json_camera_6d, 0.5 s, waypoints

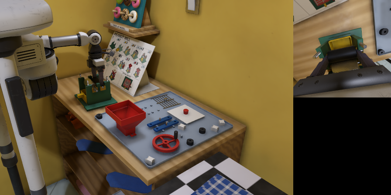R -256 -96 1444, 1 89 46, 52 39 -76, 85. Base. Camera 693, 1 -89 -46
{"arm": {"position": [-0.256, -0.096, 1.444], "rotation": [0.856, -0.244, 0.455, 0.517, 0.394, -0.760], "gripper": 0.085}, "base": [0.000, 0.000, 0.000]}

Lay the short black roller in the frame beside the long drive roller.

{"arm": {"position": [-0.256, -0.097, 1.443], "rotation": [0.856, -0.243, 0.456, 0.516, 0.395, -0.760], "gripper": 0.097}, "base": [0.000, 0.000, 0.000]}
